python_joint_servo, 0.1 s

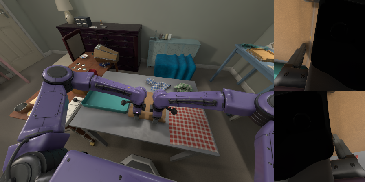R joints 108 22 61 109 -61 -76 10, 428 -36 17, 4 0 -100, 100 4 4, 74. L joints 105 32 63 114 -64 -80 14, 424 81 17, 3 0 -100, -100 -4 -3, 73. Torso joints 637. Base. Camera 126 18 590, 64 15 -75, 23 -97 0
right.servo_j([1.882, 0.383, 1.071, 1.895, -1.065, -1.330, 0.182])
right.gripper.move(0.074)
left.servo_j([1.838, 0.561, 1.103, 1.992, -1.120, -1.403, 0.237])
left.gripper.move(0.073)
torso.move(0.637)
base.move(0.000, 0.000, 0.000)

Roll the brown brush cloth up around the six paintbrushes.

right.servo_j([1.884, 0.381, 1.070, 1.901, -1.066, -1.328, 0.189])
right.gripper.move(0.073)
left.servo_j([1.841, 0.565, 1.101, 2.002, -1.123, -1.400, 0.244])
